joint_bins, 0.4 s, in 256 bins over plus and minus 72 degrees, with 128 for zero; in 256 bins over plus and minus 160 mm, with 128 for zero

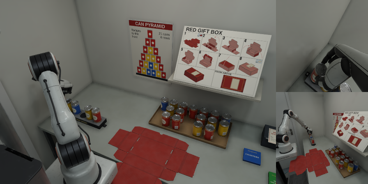R joints -53 30 101 -58 25 88, 514 537 137, -3 24 -97, 99 13 0, 27, tips 21 34 176, 22 101 178, 9 64 89, -14 61 79, -31 59 72. Torso joints 525. Base. Camera -332 -517 1011, 72 38 -58, 42 -90 -6

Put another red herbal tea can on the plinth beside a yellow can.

129 129 129 123 125 134 22 128 128 128 128 128 128 128 128 128 128 128 128 128 128 128 128 128 128 128
